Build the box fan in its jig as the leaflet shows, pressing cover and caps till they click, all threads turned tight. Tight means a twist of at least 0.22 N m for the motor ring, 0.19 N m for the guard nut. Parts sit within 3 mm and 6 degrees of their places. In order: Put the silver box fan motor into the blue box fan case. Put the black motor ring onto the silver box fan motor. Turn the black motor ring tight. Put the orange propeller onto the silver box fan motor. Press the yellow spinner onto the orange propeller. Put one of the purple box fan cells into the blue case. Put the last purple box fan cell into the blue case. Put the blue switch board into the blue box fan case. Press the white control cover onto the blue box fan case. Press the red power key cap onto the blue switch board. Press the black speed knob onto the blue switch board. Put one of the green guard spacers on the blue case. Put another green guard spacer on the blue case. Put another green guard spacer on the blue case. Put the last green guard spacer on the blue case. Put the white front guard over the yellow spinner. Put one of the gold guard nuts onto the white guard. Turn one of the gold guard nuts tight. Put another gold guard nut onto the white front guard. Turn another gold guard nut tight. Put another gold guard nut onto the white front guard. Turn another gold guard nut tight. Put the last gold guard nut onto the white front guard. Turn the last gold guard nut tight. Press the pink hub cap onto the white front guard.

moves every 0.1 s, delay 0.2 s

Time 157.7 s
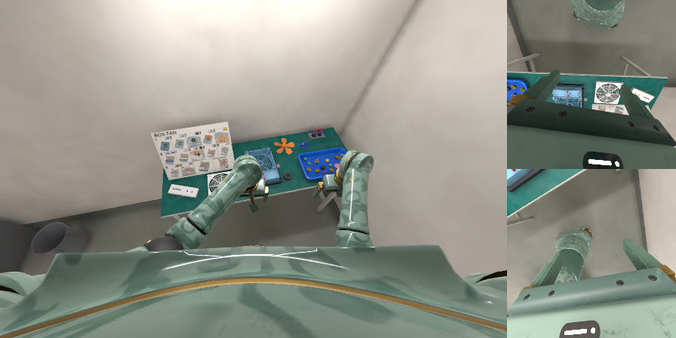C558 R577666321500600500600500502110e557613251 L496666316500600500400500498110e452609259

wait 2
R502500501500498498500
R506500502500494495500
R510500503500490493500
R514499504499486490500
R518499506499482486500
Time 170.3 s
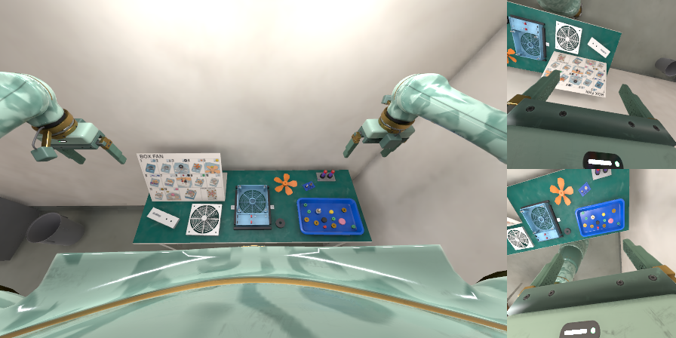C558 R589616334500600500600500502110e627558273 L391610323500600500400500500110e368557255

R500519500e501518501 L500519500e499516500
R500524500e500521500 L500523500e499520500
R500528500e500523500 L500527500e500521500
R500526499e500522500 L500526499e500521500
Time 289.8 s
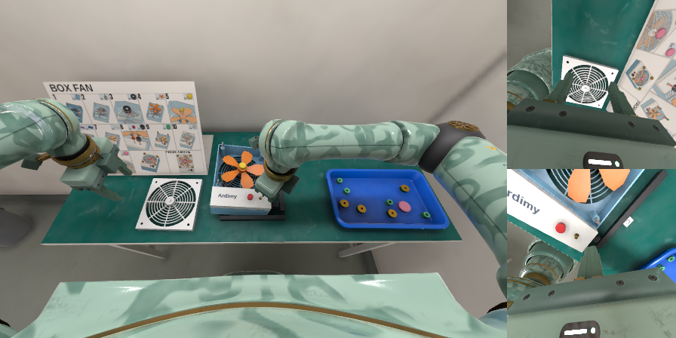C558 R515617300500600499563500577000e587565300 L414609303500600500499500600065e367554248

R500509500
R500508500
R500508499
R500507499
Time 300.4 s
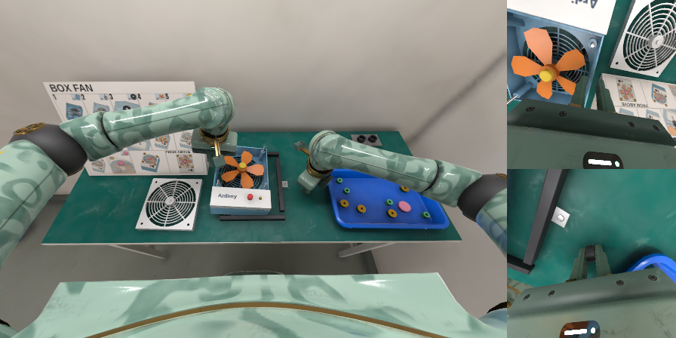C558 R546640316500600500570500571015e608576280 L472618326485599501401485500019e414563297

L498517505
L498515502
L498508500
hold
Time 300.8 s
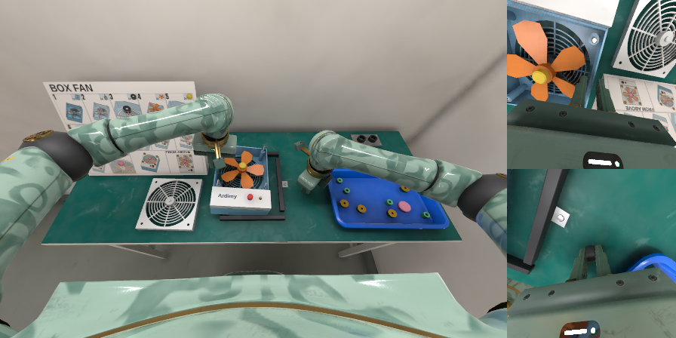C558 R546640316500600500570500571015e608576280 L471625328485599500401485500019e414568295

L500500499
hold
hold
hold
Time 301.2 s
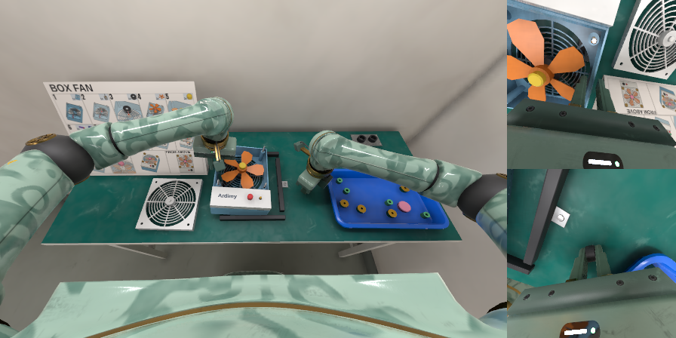C558 R546640316500600500570500571015e608576280 L470626328485599501401485500019e414568295

L500499500500500500482
hold
hold
hold
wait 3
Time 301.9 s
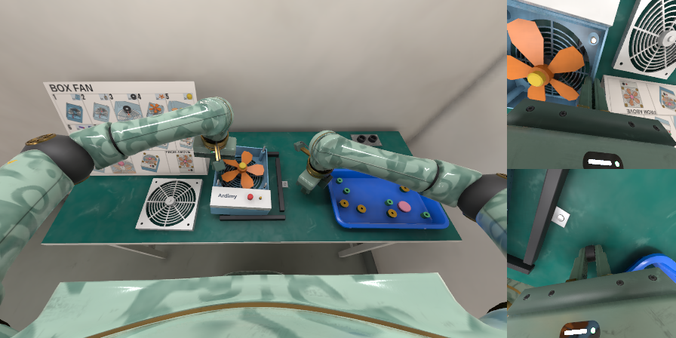C558 R546640316500600500570500571015e608576280 L470626328485599501401485500003e414568295

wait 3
L503499499
L507499499500500501500
L511499499
L513499500e511503502
L513499500
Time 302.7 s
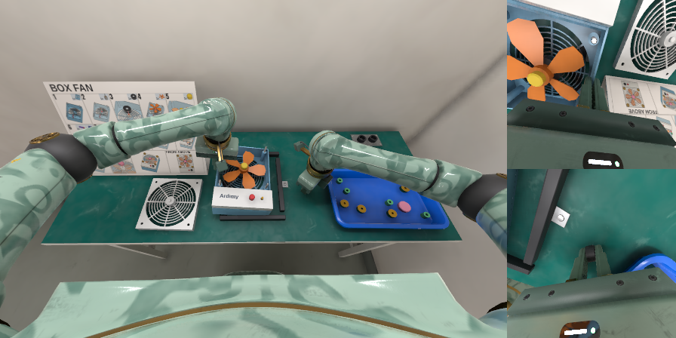C558 R546640315500600500570500571015e608576280 L473626328484599501401484500003e417568296

L513499499500499499500
L512500499
L512500500
L509500500
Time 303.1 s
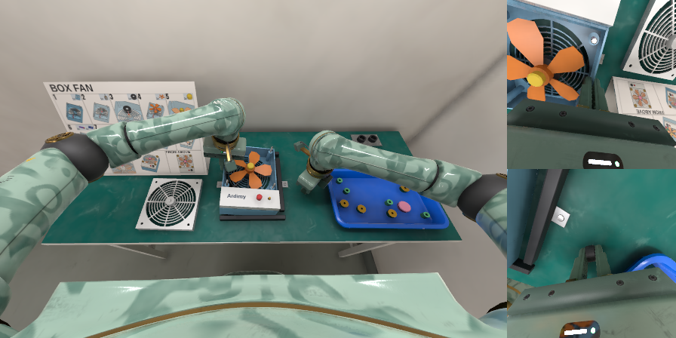C558 R546640316500600500570500571015e608576280 L478626328485599501401485500003e421569297

L505499500
hold
hold
L503499500
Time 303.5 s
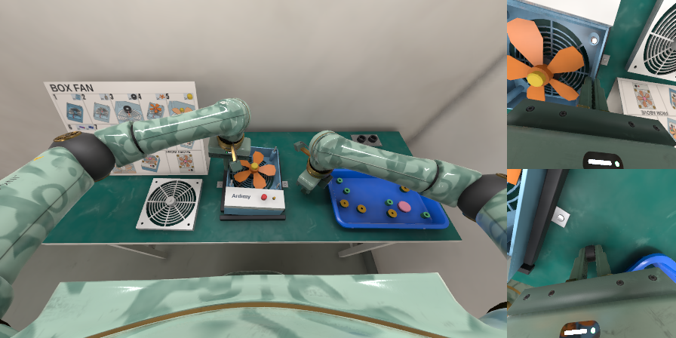C558 R546640316500600500570500571015e608576280 L480626328485599501401485500003e423569298

L504499500
L505499500
L506500500
L506501500500500498500
L505502500500500497500
L504503500500500496500
L503504500500500496500
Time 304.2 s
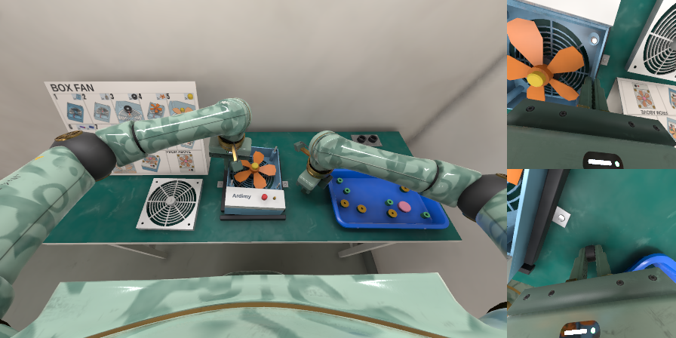C558 R546640316500600500571500571015e609576280 L481626328485599501401485500003e423569298

L503505500500500496500
R501501500 L502506500500500495500
L501508500500500494500
L501510500501500494500
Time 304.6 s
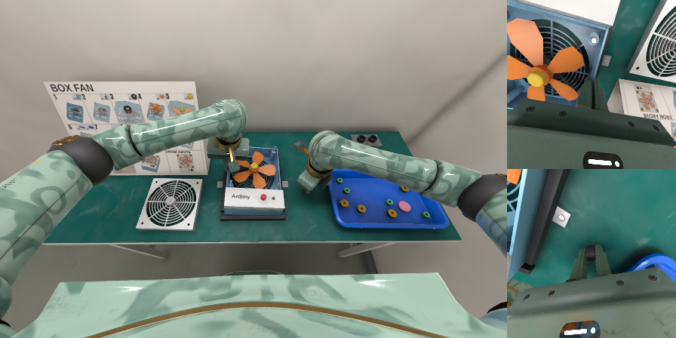C558 R546640316500600500570500571015e608577280 L480627328489599500401489500003e421571296

L501506500500500495500
L501504500500500496500
L501504500500500497500
L501503500500500498500
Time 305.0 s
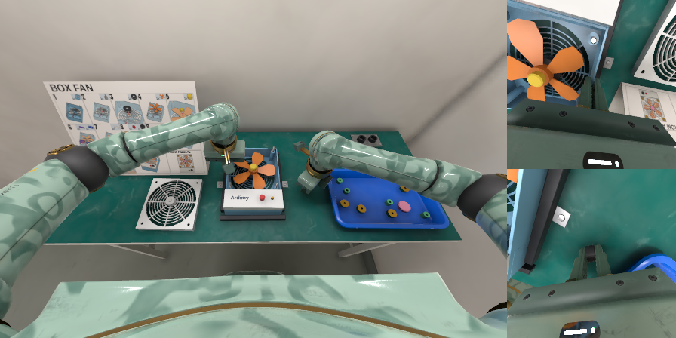C558 R546640315500600500570500571015e608576280 L479631328497600501400497499003e418574293

L501501500500500498500
L501500500
hold
hold
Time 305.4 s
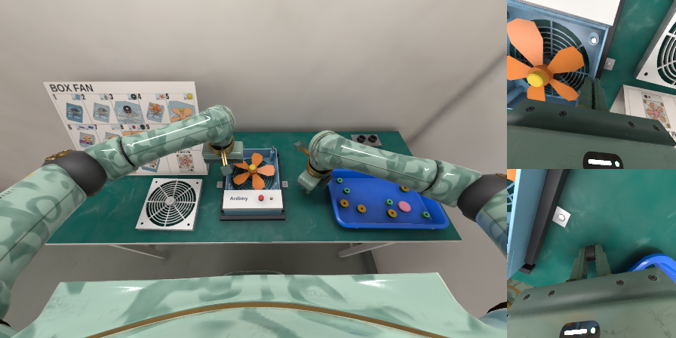C558 R546640315499600500570500571015e608576280 L479632328500600501400500499003e417575292

hold
R501501500500500500522 L501500500500500499513
hold
hold
hold
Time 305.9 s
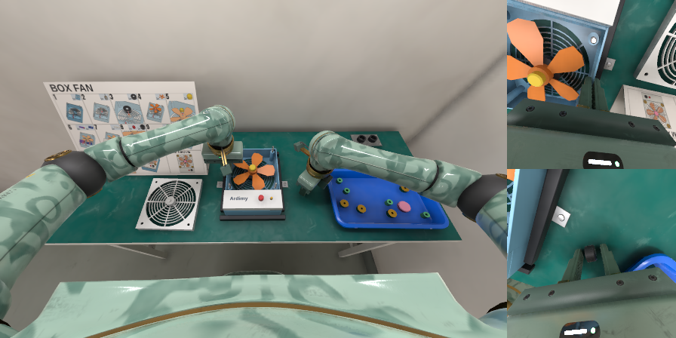C558 R546640315499600500570500571037e608577280 L479632328500600501400500499016e416575292

R500499500
hold
R501493500499503499500 L500495499
R502483500497509497500 L500487499
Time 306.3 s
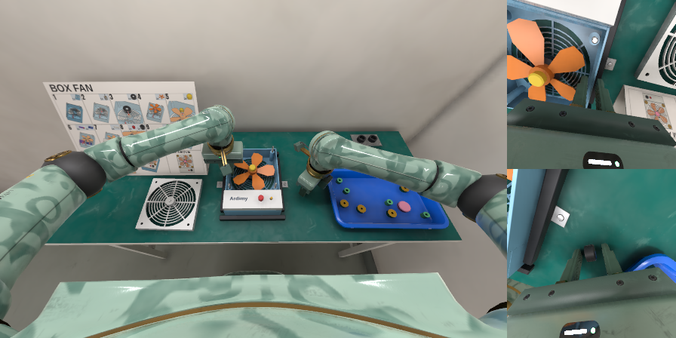C558 R546640315499600500570500571037e608576280 L479632328501600501400501499016e416576292

R504479500492519494500 L494481498500504500500
R505482500486531491500 L486480495500510500500
R505489500482539491500 L473482490500518500500
R504493500480541493500 L458485484499529501500e461494483
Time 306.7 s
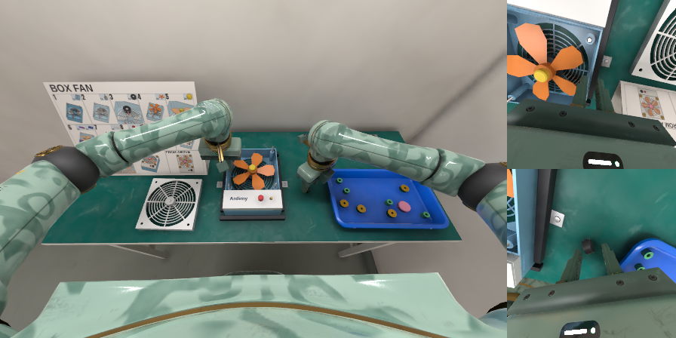C558 R547633316506599487588501548037e606571286 L476625327501600501400501506016e412572293

R503496500479542497500 L448486480499536501500e455495474
R502497500479542500500 L444486478499538500500e452493468
R500497501479541503500 L445486478500538500500
R498497502480541506500 L445487478500539501500
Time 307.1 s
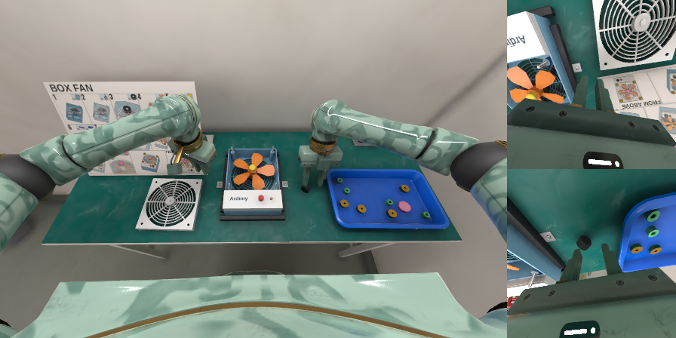C558 R549631316493590456599501486037e603566291 L456619319501600500415501553016e394569282

R498497504483538508500 L444487478499539501500
R499499504487531509500 L444487478499538500500
R499503503492521507500 L446487480500537500500
R499508501497510504500 L452488482500533501500
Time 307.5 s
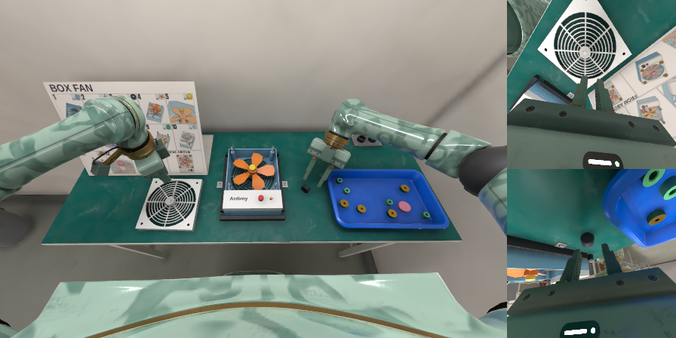C558 R548630318457574448577500436037e607568287 L432613310501600500457500590016e376562264

R500509500 L463492486500526501500
R500505499500500500500 L475497490499518500500
R500501499 L485500494499510500500
hold
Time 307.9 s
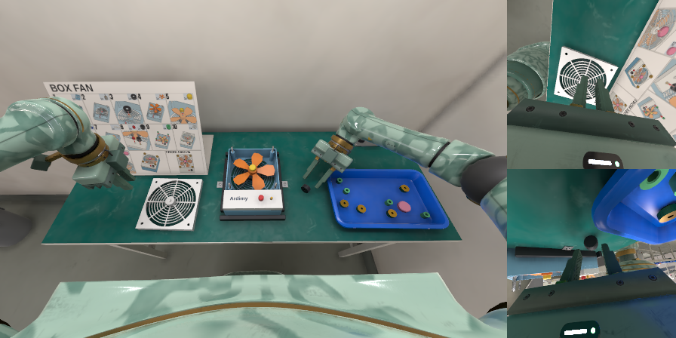C558 R548633318450570450571500429037e607570285 L416609304500600500496500600016e367553250

hold
hold
R497507497
R494514494
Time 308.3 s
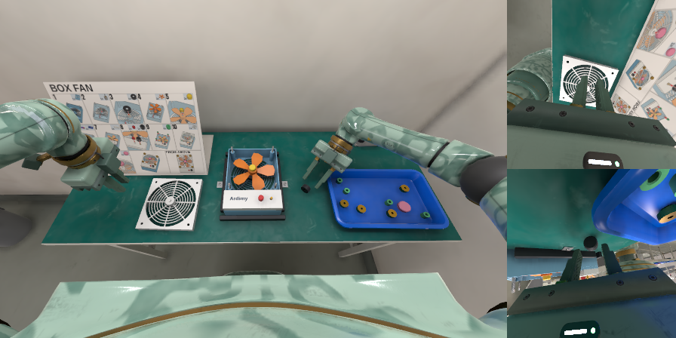C558 R548633318450571450571500429037e607570285 L414609303500600500499500600016e367553249

R494516494
R495513495
R498508497
hold
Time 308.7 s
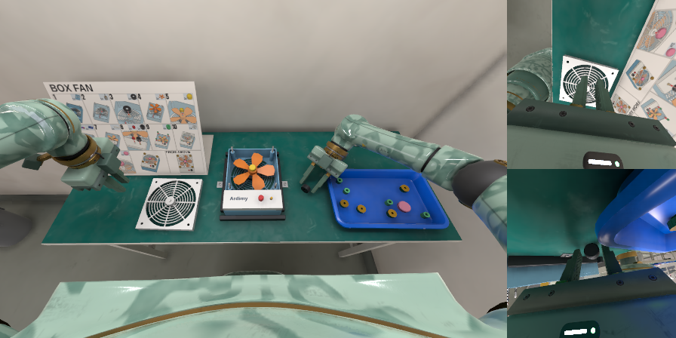C558 R545639316450570450571500429037e606573285 L414609303500600499499501600016e367553249

hold
R500501500
R500501500500500499463
hold
hold
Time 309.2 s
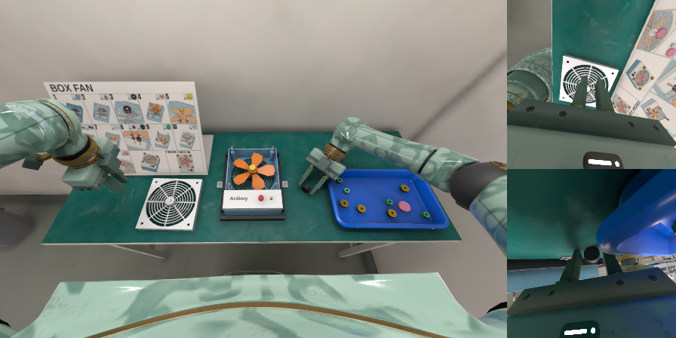C558 R545640316450570450571500429032e605574285 L414609303500600500499500600016e367553249

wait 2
L500499500
R501499499501499499500
R502491500505497496500
R503483501509494492500
